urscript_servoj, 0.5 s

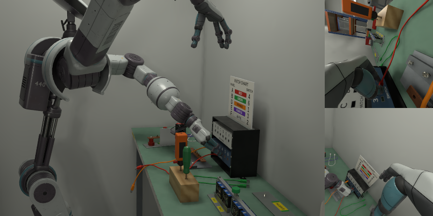R joints 19 122 22 123 108 -66 43, 500 -334 1457, 0 0 -100, 100 0 0, 119, tips 21 -14 152, 30 130 154, 6 130 155. L joints 100 19 -116 100 17 -14 14, 661 -219 963, 67 -29 -68, 36 93 -5, 2, tips 23 -43 153, 24 -75 156, 9 -56 78. Torso joints 544. Base. Camera -346 -1419 1470, 50 85 -19, 86 -50 2
servoj([0.3340, 2.1305, 0.3827, 2.1453, 1.8830, -1.1477, 0.7580]) # right
rq_move(0) # right
set_thumb([0.021, -0.014, 0.152]) # right
set_index([0.030, 0.130, 0.154]) # right
set_middle([0.006, 0.130, 0.155]) # right
servoj([1.7498, 0.3304, -2.0308, 1.7445, 0.2991, -0.2425, 0.2501]) # left
rq_move(251) # left
set_thumb([0.023, -0.043, 0.153]) # left
set_index([0.024, -0.075, 0.156]) # left
set_middle([0.009, -0.056, 0.078]) # left
set_torso([0.544])
set_base([0.000, 0.000, 0.0000])

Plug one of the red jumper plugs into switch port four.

servoj([1.7196, 0.3410, -2.0088, 1.7637, 0.2682, -0.2914, 0.2427]) # left
rq_move(238) # left
set_thumb([0.022, -0.039, 0.153]) # left
set_index([0.022, -0.080, 0.155]) # left
set_base([0.000, 0.000, 0.0002])
